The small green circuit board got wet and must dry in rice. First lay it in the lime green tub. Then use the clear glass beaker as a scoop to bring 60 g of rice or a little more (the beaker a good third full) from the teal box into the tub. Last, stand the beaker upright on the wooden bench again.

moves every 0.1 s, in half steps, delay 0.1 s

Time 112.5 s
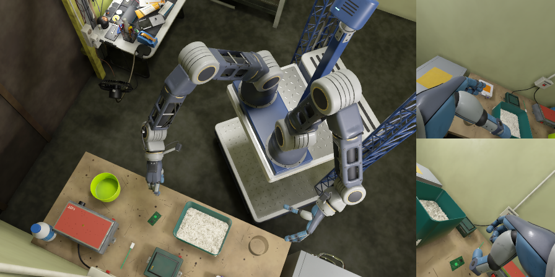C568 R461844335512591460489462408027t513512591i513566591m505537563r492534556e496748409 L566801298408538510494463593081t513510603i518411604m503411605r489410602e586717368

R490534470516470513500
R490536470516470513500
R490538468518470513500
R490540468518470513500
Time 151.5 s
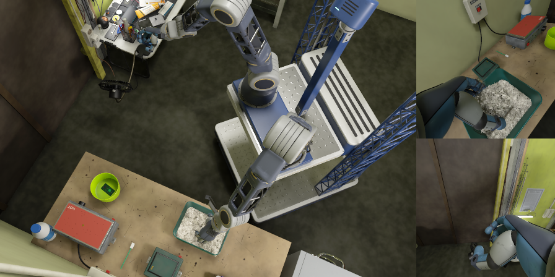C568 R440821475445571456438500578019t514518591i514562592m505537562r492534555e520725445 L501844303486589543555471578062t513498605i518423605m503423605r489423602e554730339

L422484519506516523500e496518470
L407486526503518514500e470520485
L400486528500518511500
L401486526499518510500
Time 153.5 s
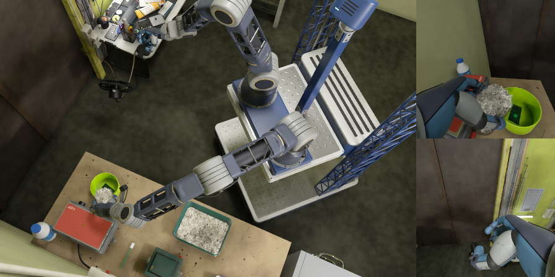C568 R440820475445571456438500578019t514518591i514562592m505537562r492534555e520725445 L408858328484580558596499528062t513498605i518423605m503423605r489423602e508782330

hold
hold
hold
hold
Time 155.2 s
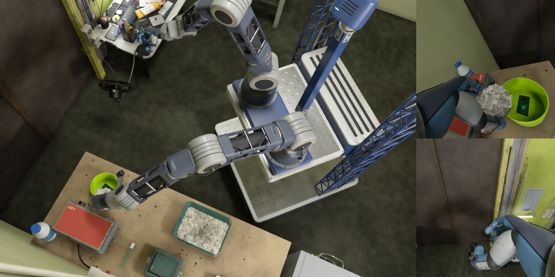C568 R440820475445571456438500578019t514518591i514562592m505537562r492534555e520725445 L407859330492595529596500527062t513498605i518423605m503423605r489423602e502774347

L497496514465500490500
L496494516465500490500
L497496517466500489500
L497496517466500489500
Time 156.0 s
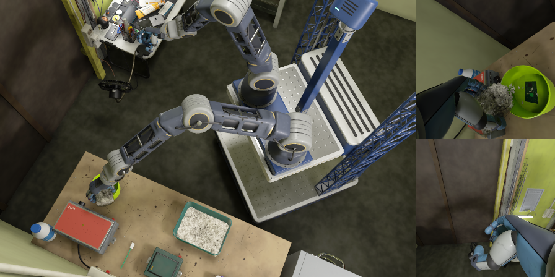C568 R440820475445571456438500578019t514518591i514562592m505537562r492534555e520725445 L406859335508596475596499528062t513498605i518423605m503423605r489424602e495779383

L496496516465500490500
L497498517466500489500
L497498517466500489500
L497500517465500490500
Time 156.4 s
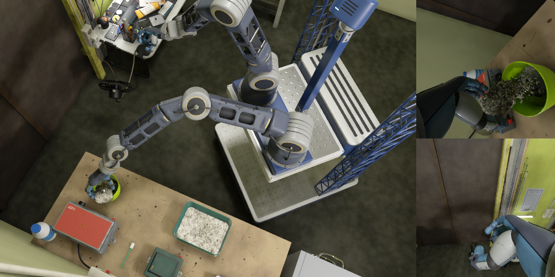C568 R440821475445571456438500578019t514518591i514562592m505537562r492534555e520725445 L405858338514587453596500528062t513498605i518423605m503423605r489424602e494791397

L497500517466500492500
L497500517467500490500
L496500516470500490500
L499502513476500493500
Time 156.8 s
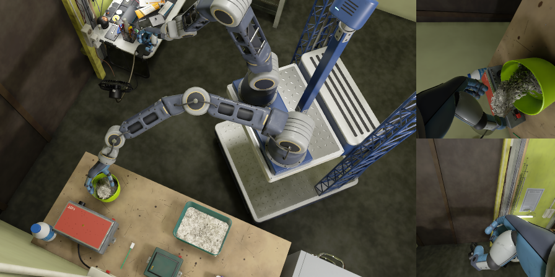C568 R440821475445571456438500578019t514518591i514562592m505537562r492534555e520725445 L404858341520569431596500528062t513498605i518423605m503423605r489424602e495804405

L500500508484500496500
L501500504491500497500
hold
hold
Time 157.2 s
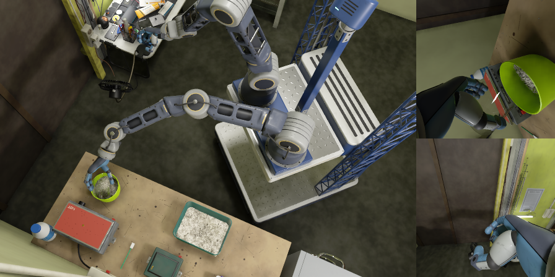C568 R440821475445571456438500578019t514518591i514562592m505537562r492534555e520725445 L404858343523559422596500528062t513498605i518423605m503423605r489424602e495810406

hold
hold
hold
hold
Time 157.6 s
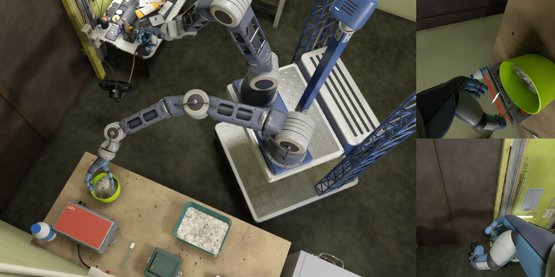C568 R440821475445571456438500578019t514518591i514562592m505537562r492534555e520725445 L404858343523559422596500528062t513498605i518423605m503423605r489424602e495810406

hold
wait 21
L513488496503498506500e509492520
L528480488507496510500e512476537
L545470483513496515500e520456551
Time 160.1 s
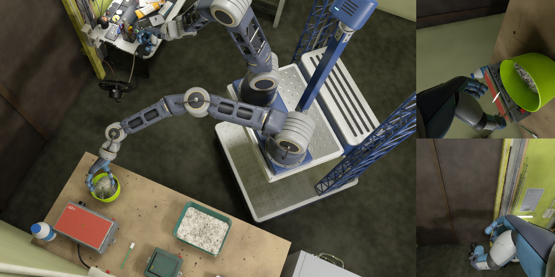C568 R440821475445571456438500578019t514518591i514562592m505537562r492534555e520725445 L405858343522560423596501528062t513498605i518423605m503423605r489424602e496810407

L559464480516494521500e526436554
L572458475517492525500e529422548
L580454472520490528500
L586452470520488528500
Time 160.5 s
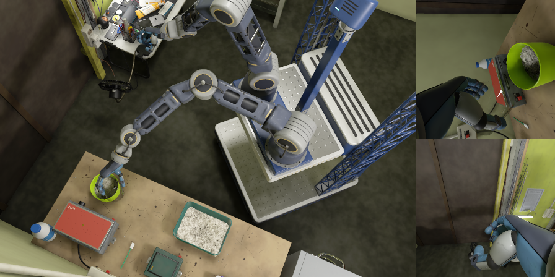C568 R440820475445571456438500578019t514518591i514562592m505537562r492534555e520725445 L419850337514573433593514534062t513498605i518423605m503423605r489424602e501797418

L586452470520490528500
L586456470520490528500
L586458470520490528500
L587464468520490528500
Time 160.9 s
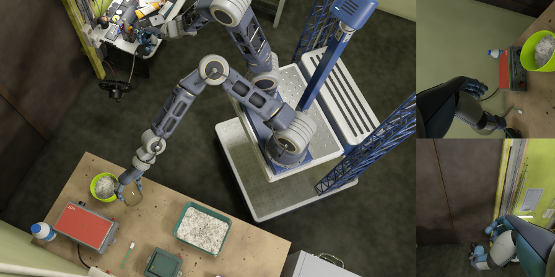C568 R440821475445571456438500578019t514518591i514562592m505537562r492534555e520724445 L437841331501584446585527544062t513498605i518423605m503423605r489424602e509773419

L589468467523490528500
L589474467523490528500
L590478468520490528500
L592484470520490528500
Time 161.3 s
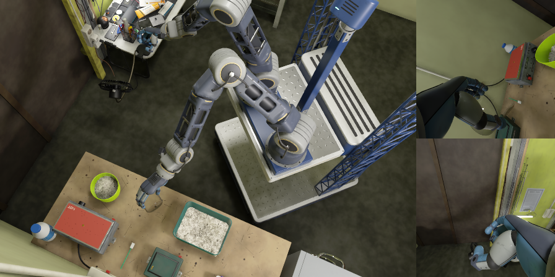C568 R440821475445571456438500578019t514518591i514562592m505537562r492534555e520724445 L455835325486590460575537555062t513498605i518423605m503423605r489424602e518749405

L592488467521490530500
L592492464521490530500
L587496463520490528500
L575498456520490528500
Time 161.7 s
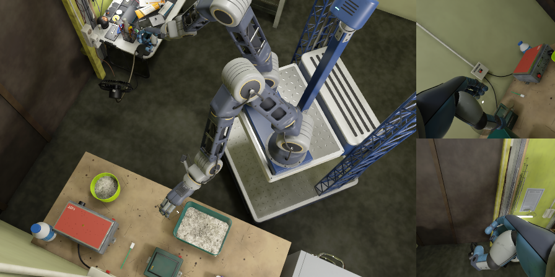C568 R440820475445571456438500578019t514518591i514562592m505537562r492534555e520724445 L472833318470591471563542565062t513498605i518423605m503423605r489424602e528734386

L565498446521492530500e515494422
L560498433521492530500e508502418
L560500425523490528500e505508412
L567502423521490527500e505514409
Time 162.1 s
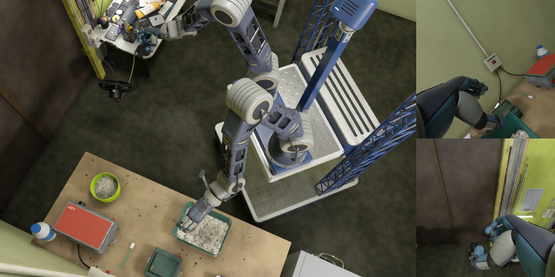C568 R440820475445571456438500578019t514518591i514562592m505537562r492534555e520725445 L487833305450585484547542577062t513498605i518423605m503423605r489424602e531732368

L576504426519492527500
L587506434517492525500
L593508443517492525500
L597510453517492525500
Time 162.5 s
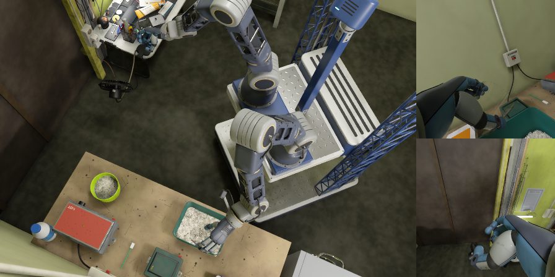C568 R440820475445571456438500578019t514518591i514562592m505537562r492534555e520725445 L504834290435576492534538586062t513498605i518423605m503423605r489424602e534736348

L600514461517492522500
L604520474519492524500e532544408
L605526485519492527500
L599536499519490527500
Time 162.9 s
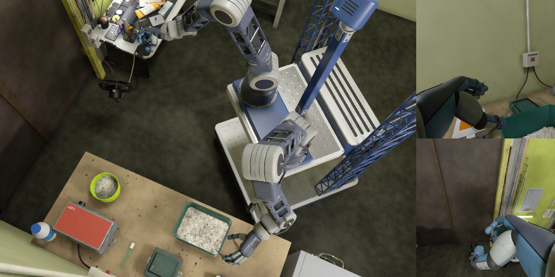C568 R440820475445571456438500578019t514518591i514562592m505537562r492534555e520725445 L525837282422563497522531593062t513498605i518423605m503423605r489424602e540743328

L593542511520490528500
L582548522520492528500e584572406
L568552528521492530500e611568416
L555556532521490530500e621572428
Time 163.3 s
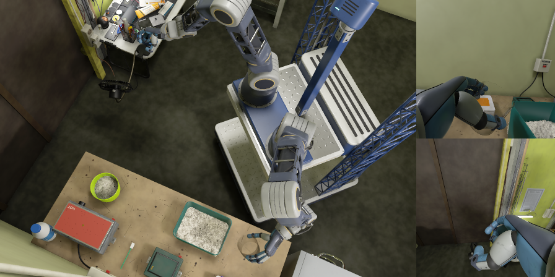C568 R440820475445571456438500578019t514518591i514562592m505537562r492534555e520725445 L544847285411546499509519598062t513498605i518423605m503423605r489424602e554758306

L547562529520490528500e620582441
L544568515519492527500e616588454
L540570503517492525500e613588468
L530570498513494518500e599580482
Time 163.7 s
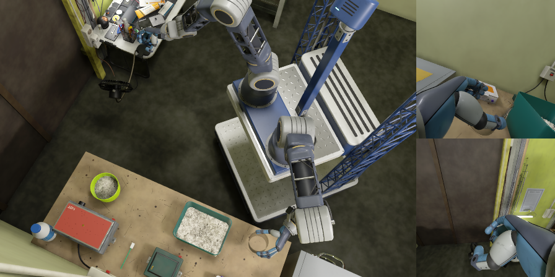C568 R440820475445571456438500578019t514518591i514562592m505537562r492534555e520725445 L554860289403526498500505600062t513498605i518423605m503423605r489424602e580776292

L518568498507498510500e583570492
L508556500e561552498
L503540500e534538500
L500528500e508526497
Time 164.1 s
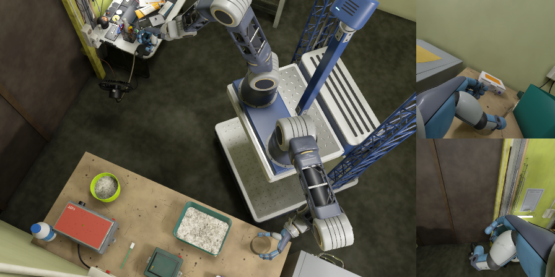C568 R440820475445571456438500578019t514518591i514562592m505537562r492534555e520725445 L557874289402519497497500600062t513498605i518423605m503423605r489424602e598791290

L501520501
hold
L501502501
hold
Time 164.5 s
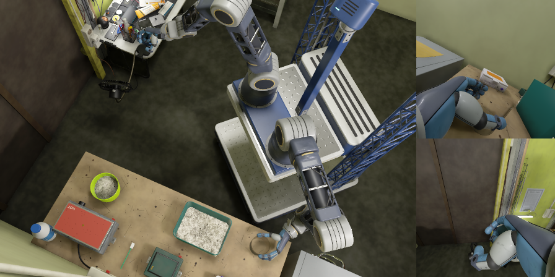C568 R440820475445571456438500578019t514518591i514562592m505537562r492534555e520725445 L557878289402519498498501600062t513498605i518423605m503423605r489424602e600796289

hold
L501498501501498501500
hold
L503498500500500500500t502464494i500521499m500511499r500505500
Lt500487500i500507500m500504500r500502500
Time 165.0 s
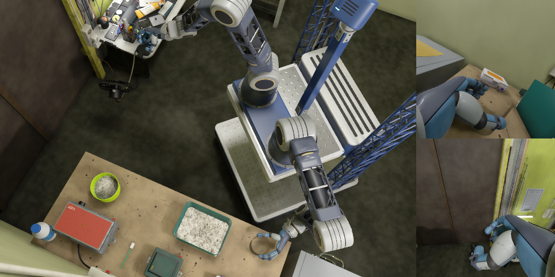C568 R440820475445571456438500578019t514518591i514562592m505537562r492534555e520725445 L557878289402519497497500600062t513498605i518423605m503423605r489424602e600796289

L500498500t500501500i500499500m500499500r500499500
Lt500503500i500497500m500497500r500497500
Lt500504500i500495500m500495500r500495500
Lt500512498i500491499m500487500r500490500
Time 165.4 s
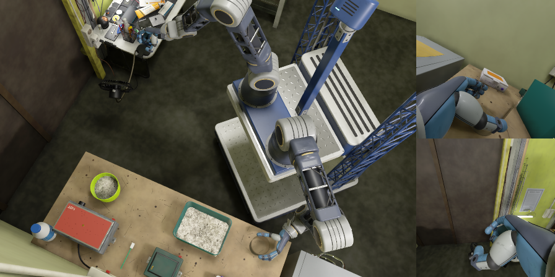C568 R440820475445571456438500578019t514518591i514562592m505537562r492534555e520725445 L557878289402519497497500600068t513502604i518420605m503421605r489421602e600796289

Lt500510498m500490500r500492500
Lt500506499i500495499r500494500
Lt500501500r500496500
hold
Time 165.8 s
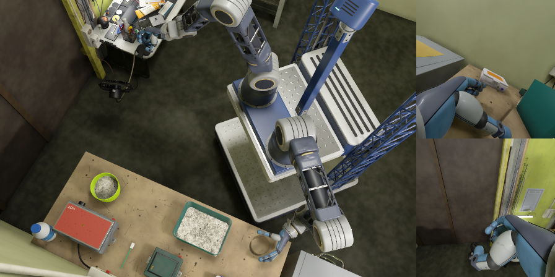C568 R440820475445571456438500578019t514518591i514562592m505537562r492534555e520725445 L557878289402519497497500600081t513512603i518412604m503410605r489412602e600796289

hold
Lt500499500
L504496501
L518492501
L534486503e537484511
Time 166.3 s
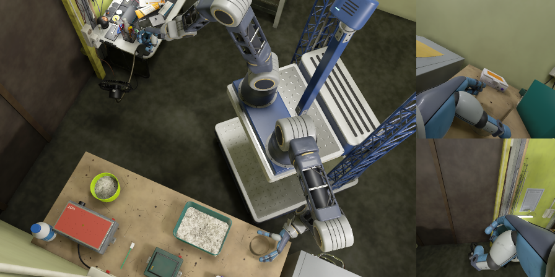C568 R440820475445571456438500578019t514518591i514562592m505537562r492534555e520725445 L557877289402519497497500600081t513510603i518411604m503410605r489410602e600796289

L548478502e558474521
L557470502
L558454504
L554440502
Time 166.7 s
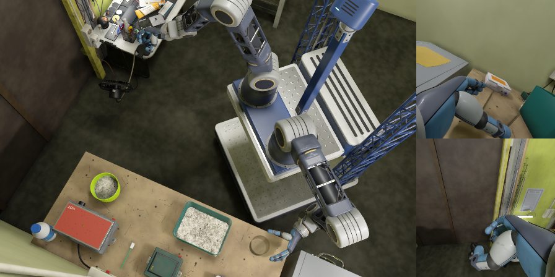C568 R440820475445571456438500578019t514518591i514562592m505537562r492534555e520725445 L568872289402519497497500600081t513510603i518411604m503410605r489410602e609791293

L548434502
L540434503
L530448501
L520464503
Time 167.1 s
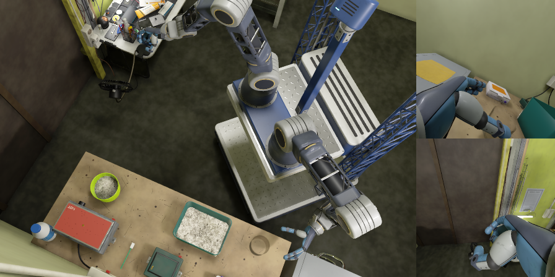C568 R440820475445571456438500578019t514518591i514562592m505537562r492534555e520725445 L576860289402519497497500600081t513510603i518411604m503410605r489410602e613776298

L511480503
hold
hold
L501500499
hold
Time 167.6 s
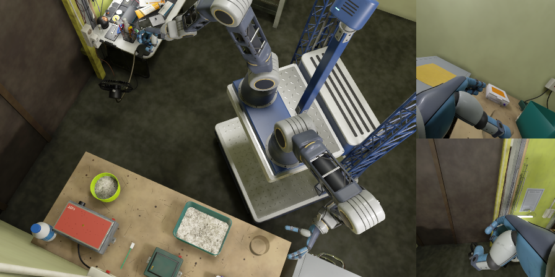C568 R440820475445571456438500578019t514518591i514562592m505537562r492534555e520725445 L579855290402519497497500600081t513510603i518411604m503410605r489410602e613771301

hold
hold
hold
hold
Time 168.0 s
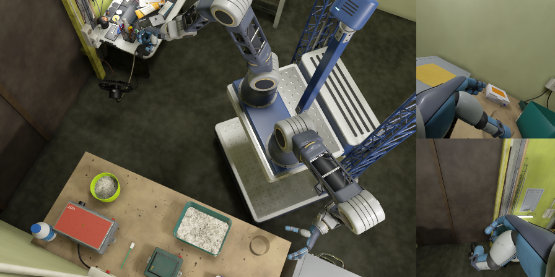C568 R440820475445571456438500578019t514518591i514562592m505537562r492534555e520725445 L579855289402519497497500600081t513510603i518411604m503410605r489410602e613771301

hold
hold
hold
hold
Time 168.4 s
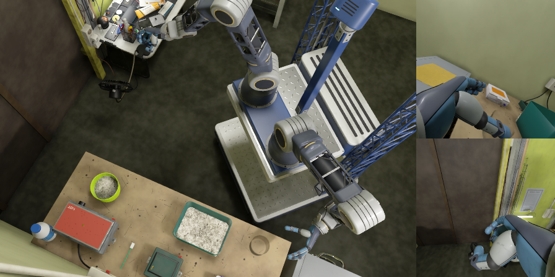C568 R440820475445571456438500578019t514518591i514562592m505537562r492534555e520725445 L579855289402519497497500600081t513510603i518411604m503410605r489410602e613772301

done
